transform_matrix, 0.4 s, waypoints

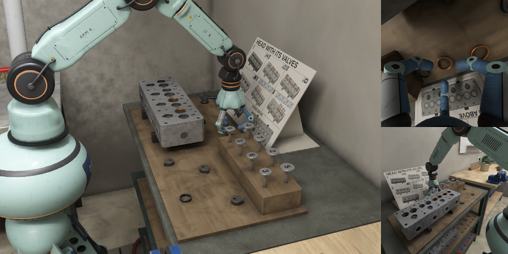R 569 24 42, -1 0 -100, 80 60 0, 47, tips 0 -32 132, 27 16 132, -28 16 132. Base. Camera 147 -1128 681, 21 86 -45, 97 -26 -4
matrix: -0.596 0.803 -0.006 0.569 0.803 0.596 0.002 0.024 0.005 -0.003 -1.000 0.042; gripper: 0.047; thumb: 0.000 -0.032 0.132; index: 0.027 0.016 0.132; middle: -0.028 0.016 0.132
base: 0.000 0.000 0.000

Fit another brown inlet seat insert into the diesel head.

matrix: -0.596 0.803 -0.005 0.568 0.803 0.596 0.002 0.024 0.005 -0.003 -1.000 0.016; gripper: 0.038; thumb: 0.000 -0.029 0.133; index: 0.024 0.014 0.132; middle: -0.024 0.014 0.132
